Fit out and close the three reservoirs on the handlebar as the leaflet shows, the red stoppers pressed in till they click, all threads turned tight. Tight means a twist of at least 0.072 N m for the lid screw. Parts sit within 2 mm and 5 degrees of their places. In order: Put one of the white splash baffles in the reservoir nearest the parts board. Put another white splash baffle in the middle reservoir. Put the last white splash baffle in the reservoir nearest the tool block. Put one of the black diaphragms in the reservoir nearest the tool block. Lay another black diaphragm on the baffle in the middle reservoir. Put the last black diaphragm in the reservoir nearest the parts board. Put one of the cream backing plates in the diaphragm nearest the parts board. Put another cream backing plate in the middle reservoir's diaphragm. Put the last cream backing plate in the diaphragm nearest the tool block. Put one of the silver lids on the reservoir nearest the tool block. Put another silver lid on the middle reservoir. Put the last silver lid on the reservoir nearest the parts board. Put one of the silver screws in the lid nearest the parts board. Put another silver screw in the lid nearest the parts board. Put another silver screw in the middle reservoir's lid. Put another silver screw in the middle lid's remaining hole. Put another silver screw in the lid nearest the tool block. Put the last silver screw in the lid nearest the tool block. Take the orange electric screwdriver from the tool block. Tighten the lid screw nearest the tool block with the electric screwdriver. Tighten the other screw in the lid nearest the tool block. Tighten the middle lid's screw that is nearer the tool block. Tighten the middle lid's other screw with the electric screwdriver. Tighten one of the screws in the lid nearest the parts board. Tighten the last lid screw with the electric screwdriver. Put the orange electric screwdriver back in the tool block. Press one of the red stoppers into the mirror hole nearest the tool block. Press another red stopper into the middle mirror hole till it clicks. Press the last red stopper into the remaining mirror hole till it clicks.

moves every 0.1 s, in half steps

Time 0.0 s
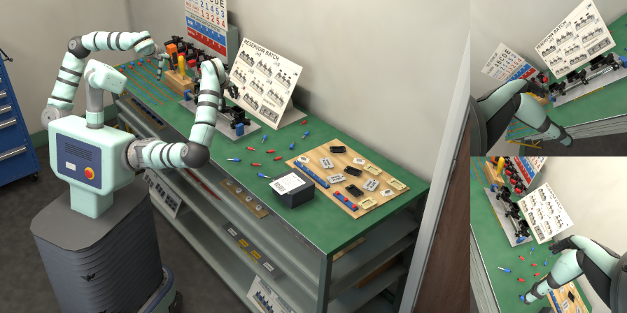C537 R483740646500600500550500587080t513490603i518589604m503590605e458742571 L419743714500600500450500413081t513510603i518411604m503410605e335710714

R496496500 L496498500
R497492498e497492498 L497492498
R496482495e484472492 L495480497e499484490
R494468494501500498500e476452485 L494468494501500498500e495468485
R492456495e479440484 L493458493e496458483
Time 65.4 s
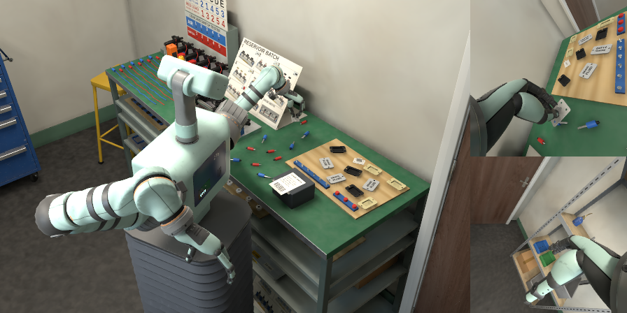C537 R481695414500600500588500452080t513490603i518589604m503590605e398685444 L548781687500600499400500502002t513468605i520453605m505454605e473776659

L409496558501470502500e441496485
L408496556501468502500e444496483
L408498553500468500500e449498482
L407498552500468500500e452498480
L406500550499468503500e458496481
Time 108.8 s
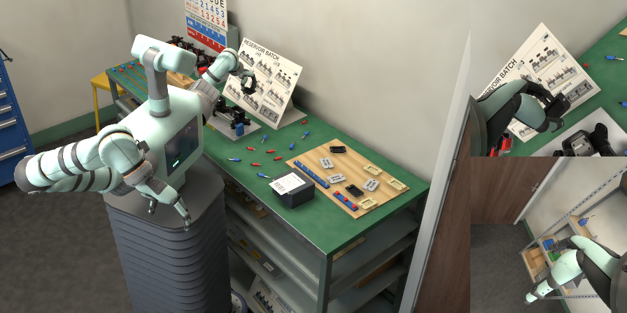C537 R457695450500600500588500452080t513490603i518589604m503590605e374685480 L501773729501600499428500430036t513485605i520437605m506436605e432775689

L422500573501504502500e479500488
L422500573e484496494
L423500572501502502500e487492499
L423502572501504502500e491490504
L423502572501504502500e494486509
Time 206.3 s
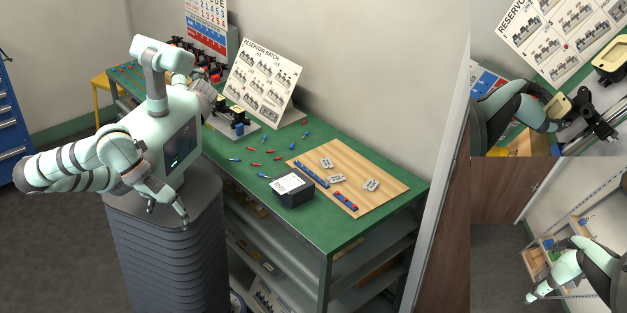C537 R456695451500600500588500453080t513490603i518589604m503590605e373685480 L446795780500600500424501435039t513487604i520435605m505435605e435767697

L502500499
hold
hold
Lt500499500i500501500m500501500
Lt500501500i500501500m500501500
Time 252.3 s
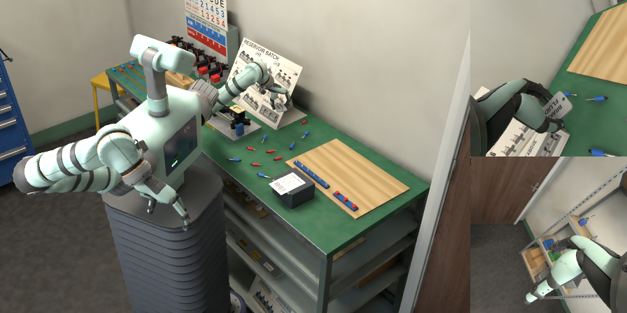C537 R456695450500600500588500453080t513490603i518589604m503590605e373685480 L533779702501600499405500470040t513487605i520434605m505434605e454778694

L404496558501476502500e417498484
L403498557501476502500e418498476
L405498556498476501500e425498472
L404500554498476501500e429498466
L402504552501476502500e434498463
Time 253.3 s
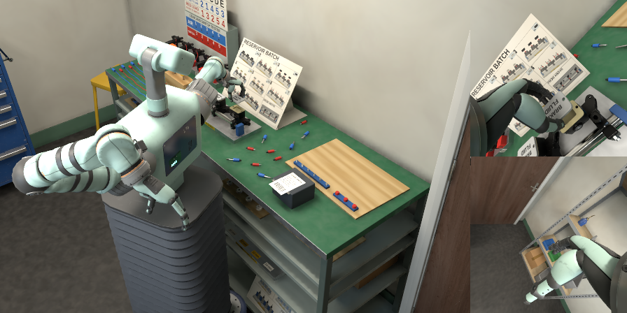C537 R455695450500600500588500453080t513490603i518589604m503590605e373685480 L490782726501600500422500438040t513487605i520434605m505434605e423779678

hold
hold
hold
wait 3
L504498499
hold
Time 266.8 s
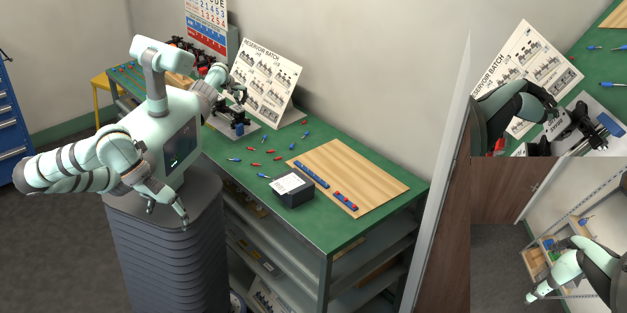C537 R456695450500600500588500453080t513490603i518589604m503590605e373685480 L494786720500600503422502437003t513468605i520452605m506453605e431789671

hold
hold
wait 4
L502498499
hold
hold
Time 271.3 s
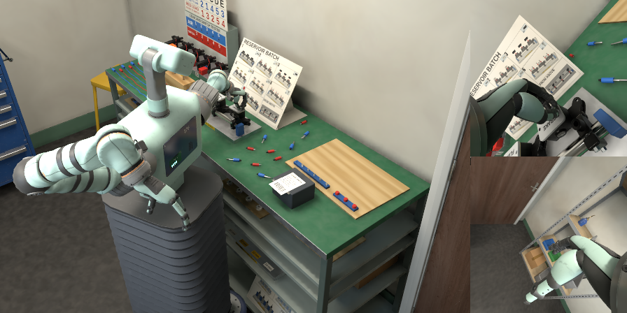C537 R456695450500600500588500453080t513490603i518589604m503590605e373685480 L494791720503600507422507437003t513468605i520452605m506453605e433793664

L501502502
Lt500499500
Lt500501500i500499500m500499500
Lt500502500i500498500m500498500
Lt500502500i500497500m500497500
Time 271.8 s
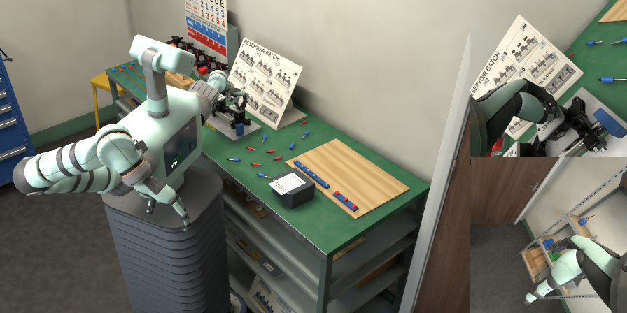C537 R456695450500600500588500453080t513490603i518589604m503590605e373685480 L494791720503600507422507437005t513469605i520451605m506452605e433794664

Lt500503500i500497500m500497500
Lt500506500i500495500m500495500
Li500497500
hold
hold
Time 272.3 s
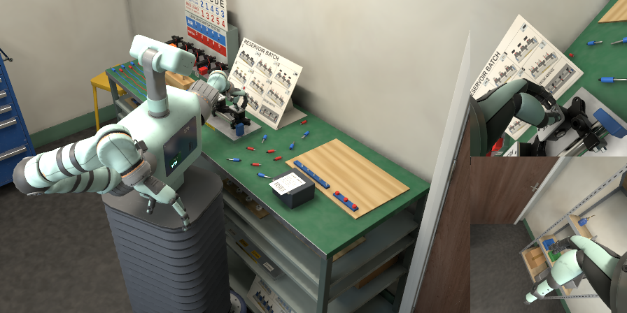C537 R456695450500600500588500453080t513490603i518589604m503590605e373685480 L494791720503600507422507437016t513475605i520446605m506446605e433794664

hold
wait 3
L504500502497500502500t500501500i500499500m500499500
L505500504491502504500
L505500504489502502500
L504500502492500503500
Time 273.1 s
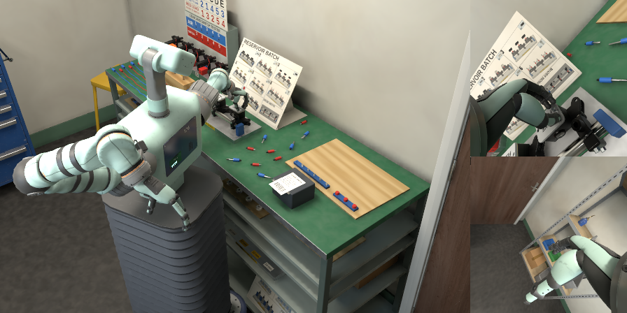C537 R456695450500600500588500453080t513490603i518589604m503590605e373685480 L495791720501600503422503438018t513476605i520446605m506445605e433792667

L501498502494500502500
hold
hold
Lt500496500i500502500m500502500
Lt500494500i500504500m500505500
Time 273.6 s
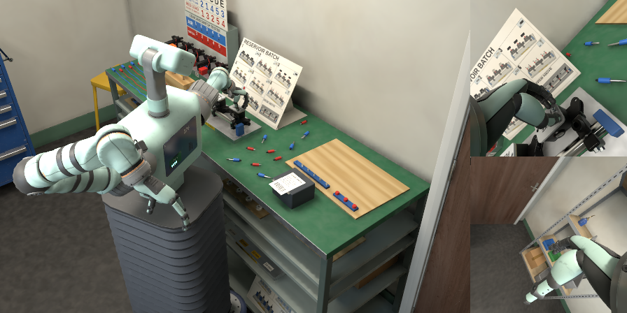C537 R456695450500600500588500453080t513490603i518589604m503590605e373685480 L495792720500600500422500438018t513476605i520446605m506445605e432791669

hold
Lt500495500i500504500m500505500
Lt500495500i500504500m500505500
Lt500495500i500504500m500505500
Lt500495500i500505500m500505500
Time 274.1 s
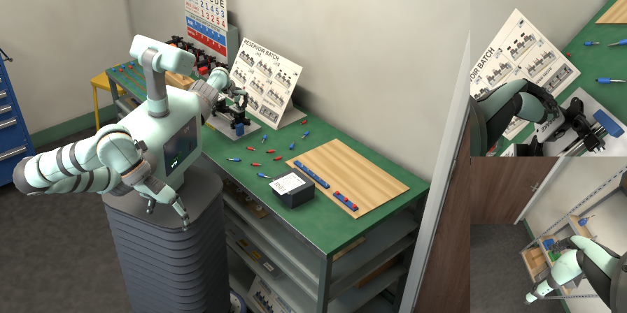C537 R456695450500600500588500453080t513490603i518589604m503590605e373685480 L495792720500600500422500438004t513468605i520452605m506453605e432791669

Lt500498499i499500500m500501500
hold
hold
hold
L503496501
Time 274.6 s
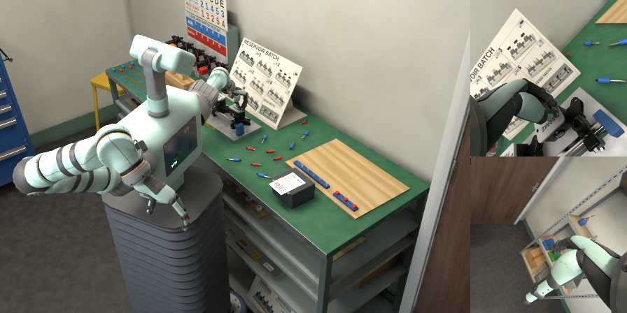C537 R456695450500600500588500453080t513490603i518589604m503590605e373685480 L495792720500600500422500438003t513468605i520451606m506453606e432791669

Le506502498
L500498500t500499500
Lt500501500i500499500m500499500
Lt500502500i500498500m500498500
Lt500502500i500498500m500497500
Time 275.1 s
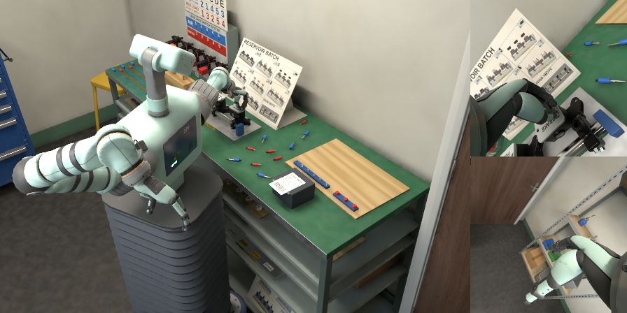C537 R456695450500600500588500453080t513490603i518589604m503590605e373685480 L495791720500600500422500438005t513469605i520450606m506452606e433791669

Lt500503500i500497500m500497500
Lt500506500i500495500m500494500
Li500497500
hold
hold
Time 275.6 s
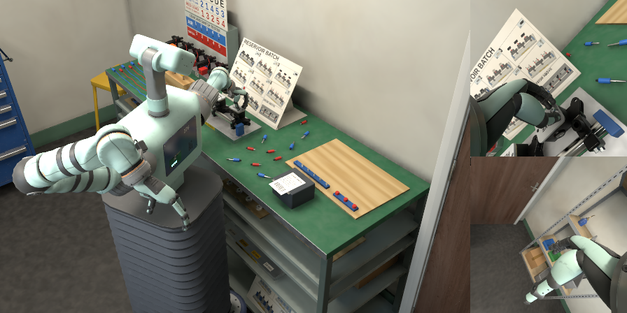C537 R456695450500600500588500453080t513490603i518589604m503590605e373685480 L495791720500600500422500438017t512475605i520446605m506446606e433791669

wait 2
L501498502t500501500i500499500
L501498502500502500500t500496500i500503500m500504500
L501498502t500494500i500506500m500506500
Lm500506500
Lt500495500i500506500m500506500
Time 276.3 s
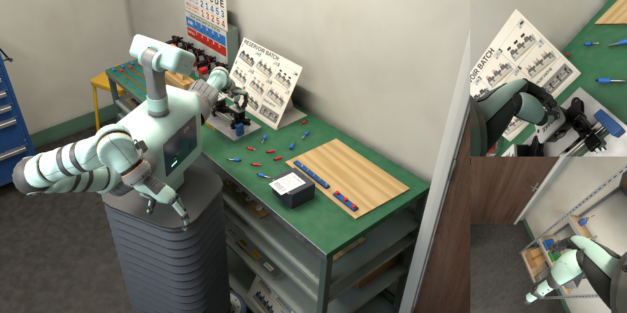C537 R456695450500600500588500453080t513490603i518589604m503590605e373685480 L495791721500600500421500438008t513471605i520450606m506450606e433791669

Lt500495500i500506500m500506500
Lt500495500i500506500m500506499
Lt500498499i500502499m499502499
hold
hold
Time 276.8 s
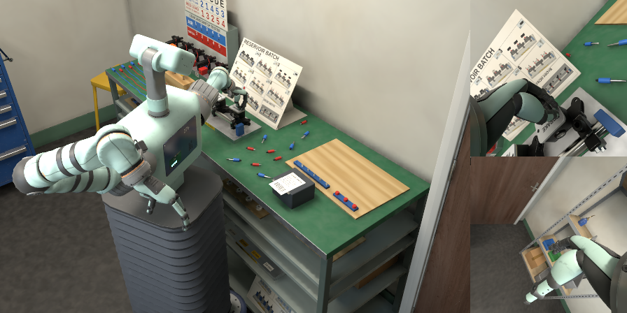C537 R456695450500600500588500453080t513490603i518589604m503590605e373685480 L495791721500600500421500438003t512469605i520454606m505455606e433791669

hold
L502496499
hold
Lt500499500
Li500501500
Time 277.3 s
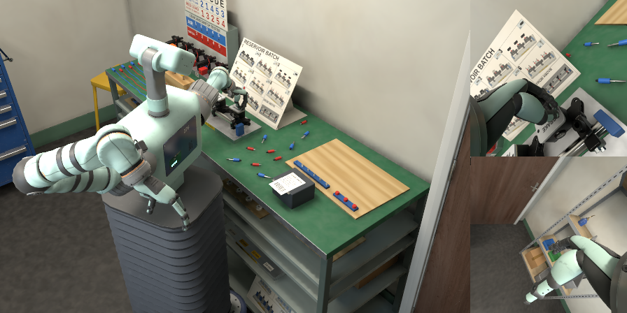C537 R456695450500600500588500453080t513490603i518589604m503590605e373685480 L495791721500600500421500438003t512469605i520453605m505455606e433791669

Lt500501500i500499500m500499500
Lt500501500i500498500m500498500
Lt500502500i500497500m500497500
Lt500503500i500497500m500497500
Lt500506500i500494500m500493500
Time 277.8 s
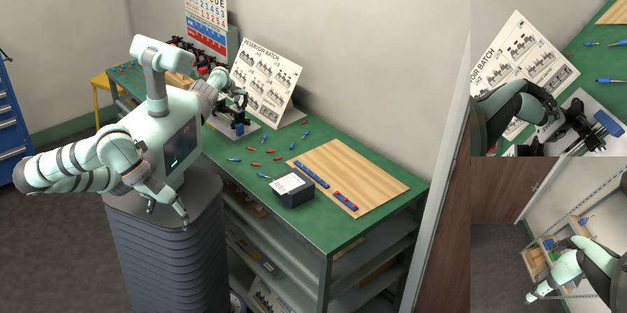C537 R456695450500600500588500453080t513490603i518589604m503590605e373685480 L495791721500600500421500438008t512471605i520451605m505452606e433791669

Lt500504500
hold
hold
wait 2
L499500498t501501500i500499500m500499500
L498502497t501496500i500503500m500503500
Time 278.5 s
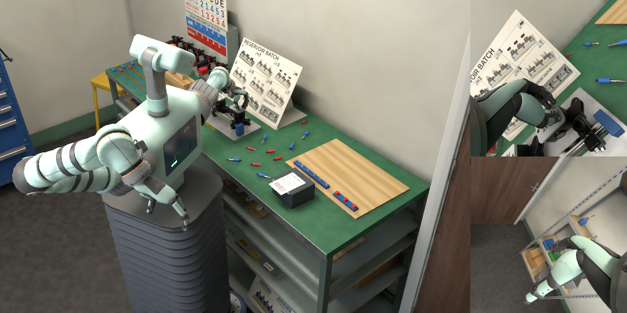C537 R456695450500600500588500453080t513490603i518589604m503590605e373685480 L495791720500600500421500438017t512475605i520446605m505446606e433791669

Lt500494500i500506500m500506500
hold
Lt500494500i500506500m500506500
Lt500495500i500506500m500506500
Lt500495500i500506500m500506500
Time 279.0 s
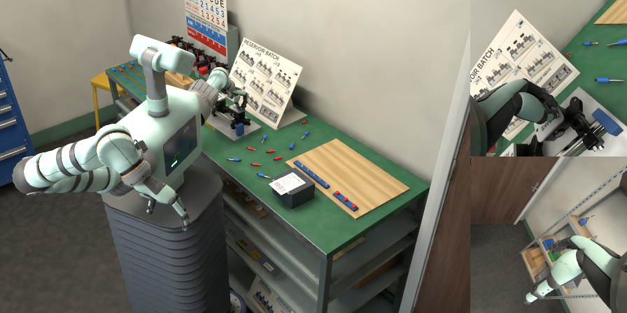C537 R456695450500600500588500453080t513490603i518589604m503590605e373685480 L495792720500600500421500438003t513469605i521453606m505453606e433791668

Lt500498499i499502499m500501499
hold
hold
L503496501
L504496502
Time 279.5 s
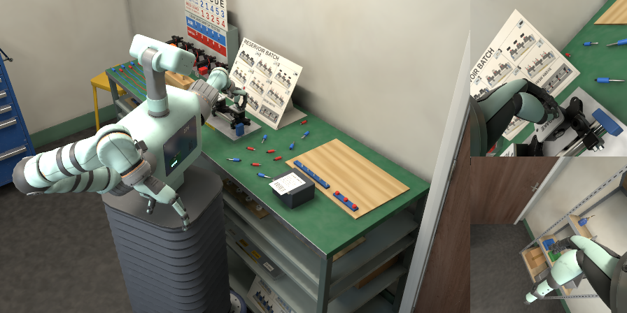C537 R456695450500600500588500453080t513490603i518589604m503590605e373685480 L495791720500600500421500438002t512468605i520454605m505454605e433791668

L502496503
Li500501500
Lt500499500i500501500
Lt500501500i500499500m500499500
Lt500502500m500498500
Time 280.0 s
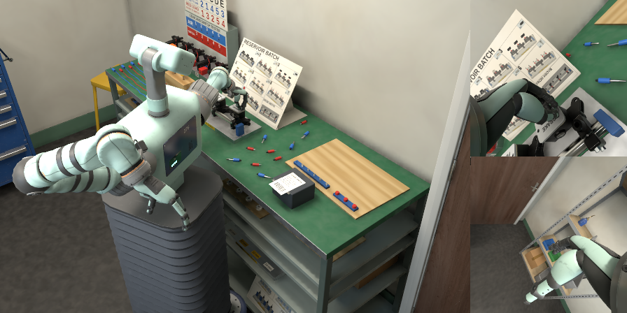C537 R456695450500600500588500453080t513490603i518589604m503590605e373685480 L495791721500600500421500438003t512469605i520453606m505453605e433791669

Lt500502500i500498500m500497500
Lt500503500i500497500m500497500
Lt500506500i500494500m500494500
Lt500505500i500494500
hold
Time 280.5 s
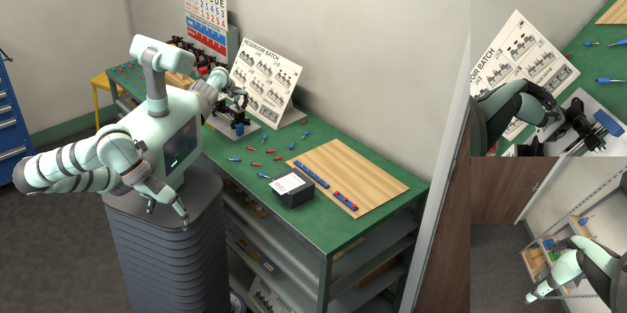C537 R456695450500600500588500453080t513490603i518589604m503590605e373685480 L495791720500600500421500438015t512475605i520447606m505447605e433791669

hold
hold
hold
L504480499
L509460496
L527450486e501474548
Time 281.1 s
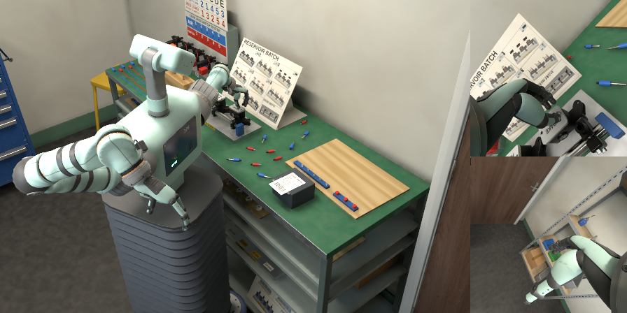C537 R456695450500600500588500453080t513490603i518589604m503590605e373685480 L495788720500600500421500438018t512476605i520445606m505446605e431788673

L549450476e515472558
L570456464e527470561
L582464456e542470561
L587472450e553472556
L586480446e559472551
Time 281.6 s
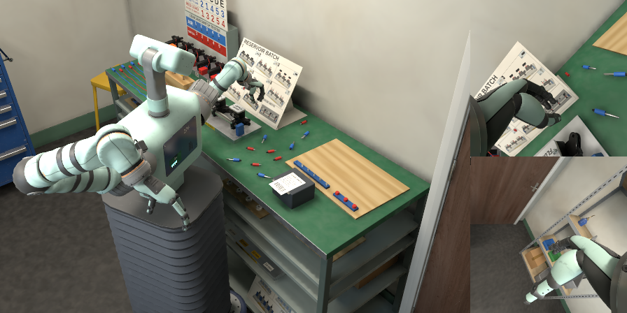C537 R456695450500600500588500453080t513490603i518589604m503590605e373685480 L514777710500600500421500438018t512476605i520445606m505446605e441780689

L583486441e567472544
L580492436e569476537
L575498429e572476531
L569504424499500498500e574478522
L561512419e571486512
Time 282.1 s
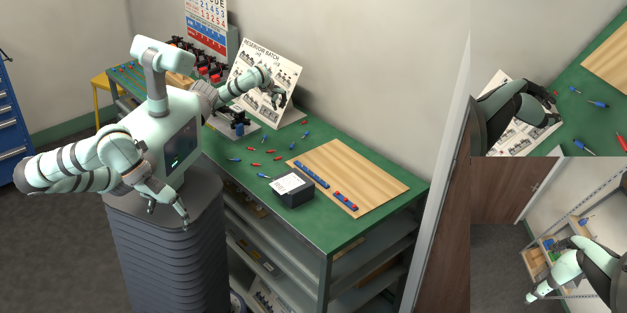C537 R456695450500600500588500453080t513490603i518589604m503590605e373685480 L536776692499600500422500438018t512476605i520445606m505446605e460773699

L556520416499500498500e572488506
L549526413e570492500
L542532413e568498490
L535538413497500499500e565506482
L531542414e562512474
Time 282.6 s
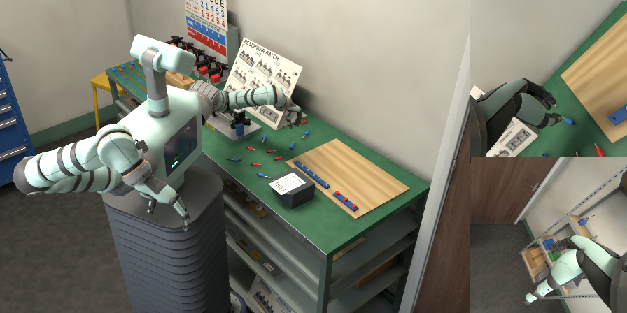C537 R456695450500600500588500453080t513490603i518589604m503590605e373685480 L549785668500600501422500437018t512476605i520445606m505446605e479771699

L526548414e557522463
L523552417
L518556424497500499500
L514558435
L508548458
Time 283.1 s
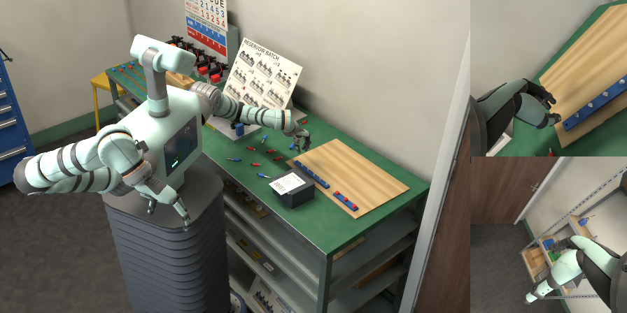C537 R456695450500600500588500453080t513490603i518589604m503590605e373685480 L554798649500600501422500437018t512476605i520445606m505446605e491778688

L503534479
L500518493
hold
L498498501
hold
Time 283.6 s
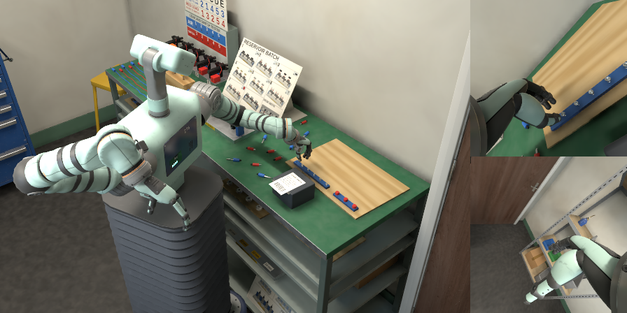C537 R456695450500600500588500453080t513490603i518589604m503590605e373685480 L555805644500600500422500437018t512476605i520445606m505446605e491780686

hold
hold
hold
L496498501
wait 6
L499514503
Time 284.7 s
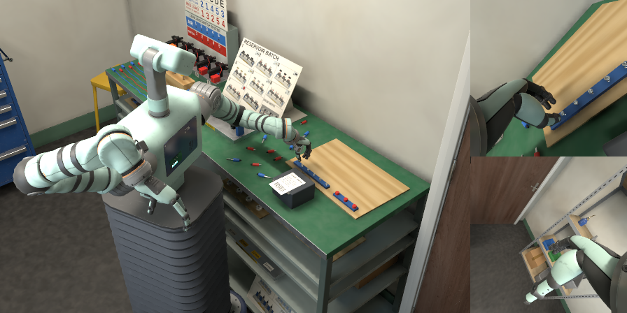C537 R456695450500600500588500453080t513490603i518589604m503590605e373685480 L555805644500600500422500437018t512476605i520445606m505446605e491780686

L499530503
L499530503
L498524501
L498514501
L498506501
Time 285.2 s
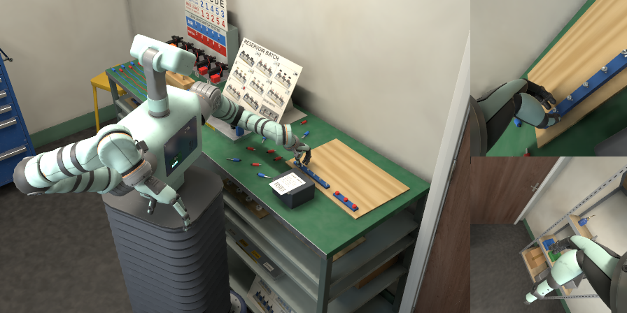C537 R456695450500600500588500453080t513490603i518589604m503590605e373685480 L555813645500600500422500437018t512476605i520445606m505446605e489780687

hold
hold
Lt500496500i500504500m500503500
Lt500494500i500506500m500505500
Lt500494500i500506500m500505500
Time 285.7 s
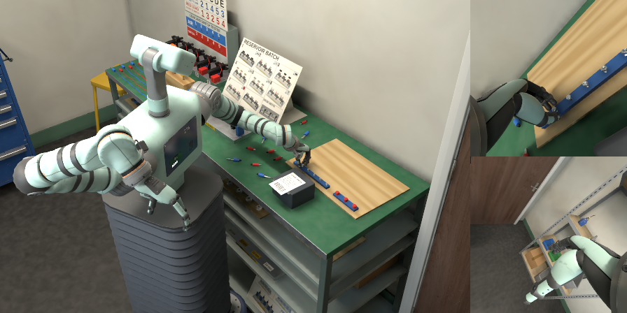C537 R456695450500600500588500453080t513490603i518589604m503590605e373685480 L555813645500600500422500437012t512473605i520448606m505448606e489780687

Lt500494500i500507500m500505500
Lt500494500i500507500m500505500
Lt500494500i499506500m500505500
Lt501498499i499504499m500501499
Lt501498499
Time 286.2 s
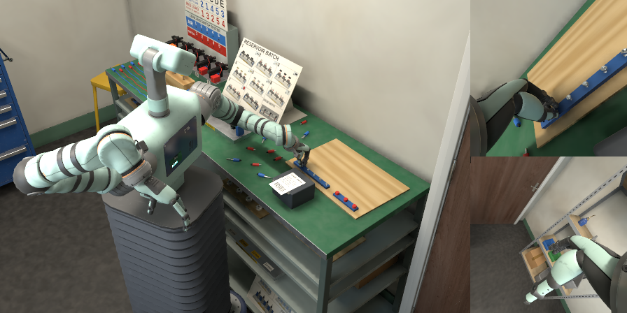C537 R456695450500600500588500453080t513490603i518589604m503590605e373685480 L555813645500600500422500437002t512468605i521455606m505453606e489780687

hold
L498494501
L498492501i499501499m500501500
L498490501
L498488501
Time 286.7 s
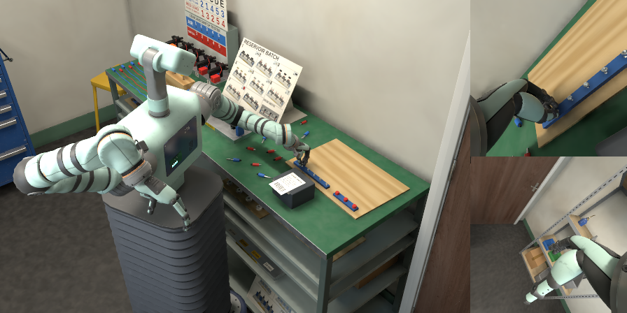C537 R456695450500600500588500453080t513490603i518589604m503590605e373685480 L555812645500600500422500437002t512469605i520455606m505453605e489780687

hold
L501496502
hold
hold
hold
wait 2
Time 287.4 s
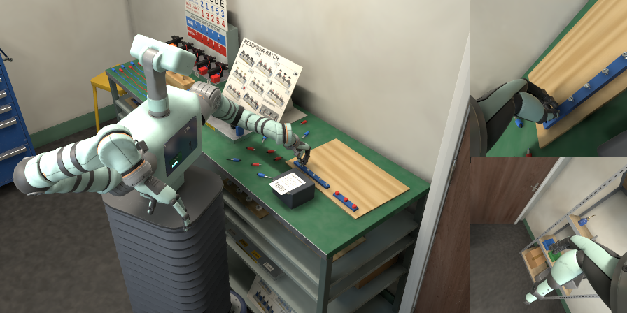C537 R456695450500600500588500453080t513490603i518589604m503590605e373685480 L555811645500600500422500437002t512469605i520455606m505453606e489780687

L497502499
L497506499
L497504499t500499500i500501500m500501500
Lt500501500i500499500m500499500
Lt500502500i500499500m500498500
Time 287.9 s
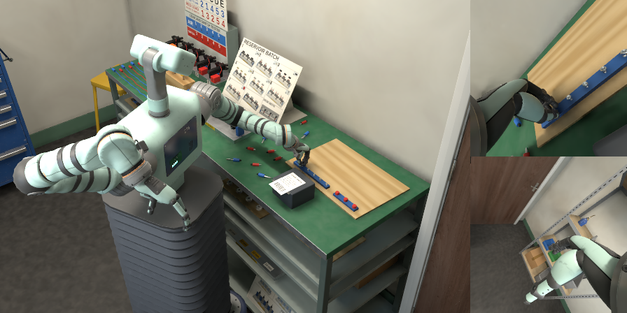C537 R456695450500600500588500453080t513490603i518589604m503590605e373685480 L555812645500600500422500437004t512470605i520454606m505453606e489780687

Lt500502500i500498500m500497500
Lt500503500i500497500m500497500
Lt500505500i500493500m500495500
Lt500505500i500493500m500495500
Lm500497500
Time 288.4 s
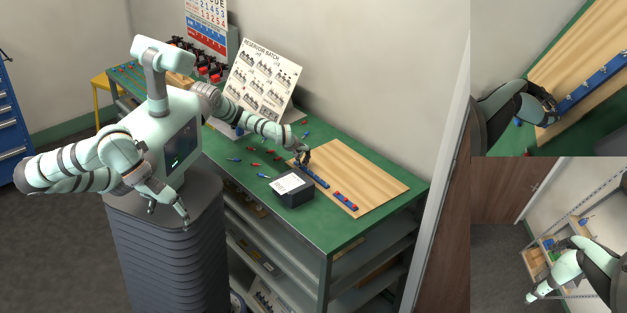C537 R456695450500600500588500453080t513490603i518589604m503590605e373685480 L555812645500600500422500437016t512475605i520447606m505446606e489780687

hold
Lt501500499
hold
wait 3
L500492500
L500486500
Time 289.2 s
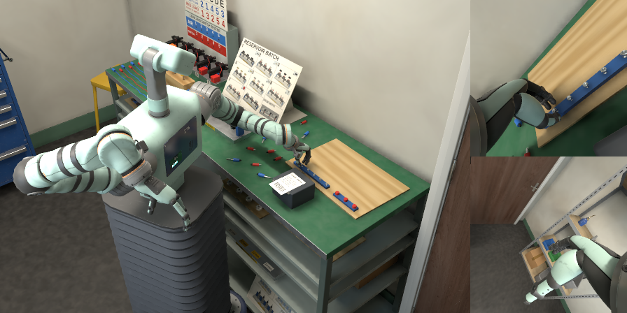C537 R456695450500600500588500453080t513490603i518589604m503590605e373685480 L555812644500600500422500437017t513475604i520446606m505446606e489780687

L498476501e507496503
L499470503
L501470502
L500474500
L498482501
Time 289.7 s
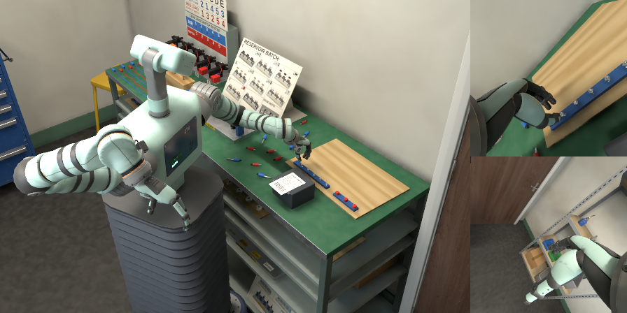C537 R456695450500600500588500453080t513490603i518589604m503590605e373685480 L555805645500600500422500437017t513475604i520446606m505446606e491780686

L498490501
hold
hold
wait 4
L497516502502500499500
L495534503
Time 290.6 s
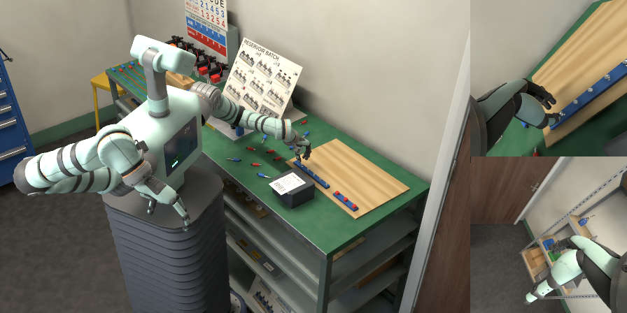C537 R456695450500600500588500453080t513490603i518589604m503590605e373685480 L555807645500600500422500437017t513475604i520446606m505446606e490780686

L495534503
L497526502
L498514501499500498500
L498506501
hold
